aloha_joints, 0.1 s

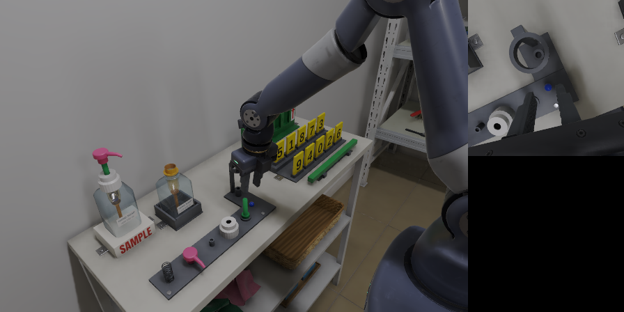R joints -3 36 97 -5 38 20, 514 10 898, 17 -4 -99, -24 -97 0, 30. Torso joints 499. Base. Camera 127 532 1400, 54 -65 -54, -78 -62 -4
[-0.046, 0.625, 1.687, -0.079, 0.665, 0.350, 0.27, 0.499, 0.000, 0.000, 0.000]

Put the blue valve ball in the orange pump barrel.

[-0.042, 0.671, 1.708, -0.091, 0.595, 0.361, 0.27, 0.500, 0.000, 0.000, 0.000]
